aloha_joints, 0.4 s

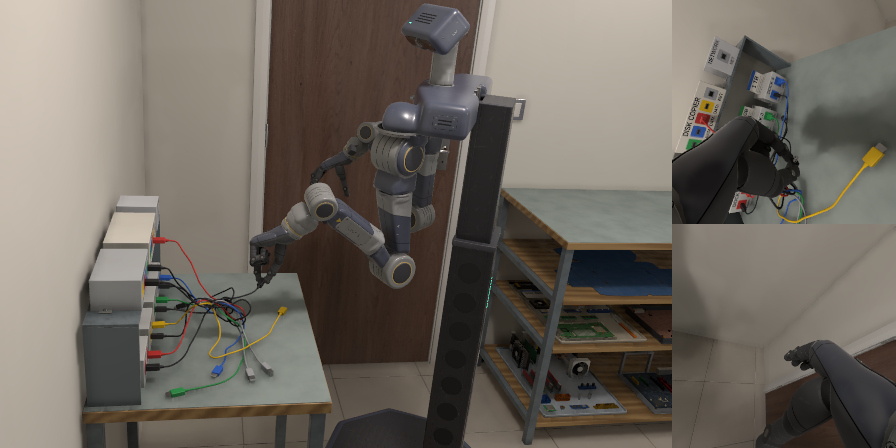R joints 27 5 -3 128 14 -98 -17, 390 -280 133, 0 0 -100, 100 0 0, 96, tips 15 -12 123, 21 106 124, 4 106 125, -13 107 122, -28 104 102. L joints 57 0 -9 128 21 -92 -55, 336 398 122, 4 32 -95, -99 14 0, 0, tips 22 -38 124, 20 -59 126, 6 -45 63, -10 -43 56, -22 -42 51. Torso joints 662. Base. Camera -224 1760 834, 26 -90 -36, -95 -30 8
[1.001, -0.005, -0.157, 2.239, 0.366, -1.602, -0.963, 0.00, 0.022, -0.038, 0.124, 0.020, -0.059, 0.126, 0.006, -0.045, 0.063, -0.010, -0.043, 0.056, -0.022, -0.042, 0.051, 0.468, 0.088, -0.060, 2.234, 0.250, -1.710, -0.293, 1.00, 0.015, -0.012, 0.123, 0.021, 0.106, 0.124, 0.004, 0.106, 0.125, -0.013, 0.107, 0.122, -0.028, 0.104, 0.102, 0.662, 0.000, 0.000, 0.000]

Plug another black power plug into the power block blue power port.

[0.846, -0.134, -0.319, 2.115, 0.081, -1.282, -0.677, 0.00, 0.020, -0.060, 0.115, 0.020, -0.036, 0.116, 0.006, -0.045, 0.063, -0.011, -0.043, 0.056, -0.021, -0.041, 0.052, 0.468, 0.089, -0.060, 2.233, 0.251, -1.710, -0.293, 1.00, 0.015, -0.012, 0.123, 0.021, 0.106, 0.124, 0.004, 0.106, 0.125, -0.013, 0.107, 0.122, -0.028, 0.104, 0.102, 0.662, 0.000, 0.000, 0.000]
